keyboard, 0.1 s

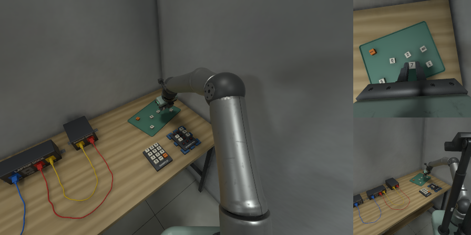R -77 616 700, -26 90 34, 79 0 61, 18. Base. Head 0 45. Camera 682, 0 71 71, 100 0 0

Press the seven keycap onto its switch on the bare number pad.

> d9 r1 s20 x18
